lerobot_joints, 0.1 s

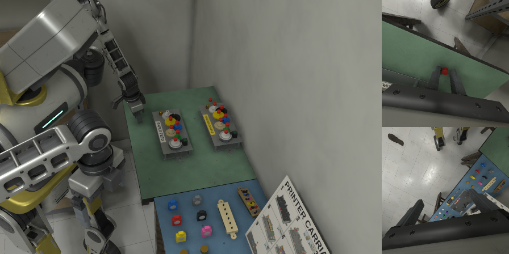R joints 133 37 -102 102 -54 97 -117, 379 -140 437, 0 0 -100, 0 100 0, 110. L joints 75 131 -141 125 36 -32 74, 41 471 15, 9 13 -99, -79 61 0, 24. Torso joints 477. Base. Camera 733 -484 1129, -30 64 -70, 88 47 5
{"right_j1.pos": 132.7, "right_j2.pos": 37.0, "right_j3.pos": -102.4, "right_j4.pos": 101.6, "right_j5.pos": -54.3, "right_j6.pos": 97.3, "right_j7.pos": -116.8, "right_grip.pos": 100, "left_j1.pos": 74.9, "left_j2.pos": 131.1, "left_j3.pos": -141.4, "left_j4.pos": 124.7, "left_j5.pos": 36.1, "left_j6.pos": -31.9, "left_j7.pos": 74.2, "left_grip.pos": 22, "t1.pos": 477.3, "forward.pos": 0.0, "left.pos": 0.0, "turn_left.pos": 0.0}

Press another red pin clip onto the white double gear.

{"right_j1.pos": 132.7, "right_j2.pos": 37.0, "right_j3.pos": -102.4, "right_j4.pos": 101.6, "right_j5.pos": -54.3, "right_j6.pos": 97.3, "right_j7.pos": -116.8, "right_grip.pos": 100, "left_j1.pos": 74.9, "left_j2.pos": 131.1, "left_j3.pos": -141.4, "left_j4.pos": 124.7, "left_j5.pos": 36.1, "left_j6.pos": -31.8, "left_j7.pos": 74.2, "left_grip.pos": 0, "t1.pos": 477.3, "forward.pos": -0.2, "left.pos": 0.0, "turn_left.pos": 0.0}
